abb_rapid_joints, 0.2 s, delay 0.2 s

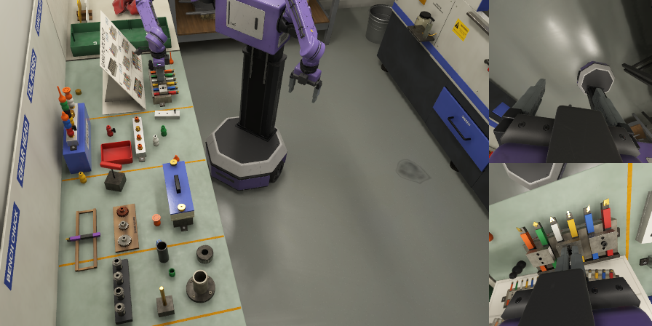R joints 90 60 83 112 -62 -100 -47, 469 -236 76, 0 0 -100, 77 64 0, 8. L joints 161 -14 -42 116 46 -72 -33, 380 431 246, 0 0 -100, 0 -100 0, 94. Torso joints 775. Base. Camera 1646 858 1351, -57 -30 -76, -52 85 6
T_ROB_R: MoveAbsJ [89.7,59.5,82.8,111.6,-62.0,-100.0,-46.7], vmax, fine, tool0;
T_ROB_R: g_MoveTo 7.7;
T_ROB_L: MoveAbsJ [161.1,-13.6,-42.4,116.3,45.8,-71.6,-32.5], vmax, fine, tool0;
T_ROB_L: g_MoveTo 94.0;
Set_torso [774.9];
Set_base [0.0,0.0,0.0];

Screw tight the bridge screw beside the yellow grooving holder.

T_ROB_R: MoveAbsJ [97.5,58.7,74.4,111.7,-60.8,-95.9,16.3], vmax, fine, tool0;
T_ROB_R: g_MoveTo 0.0;
T_ROB_L: MoveAbsJ [161.2,-13.6,-42.4,116.0,45.8,-72.0,-32.3], vmax, fine, tool0;
Set_torso [772.6];
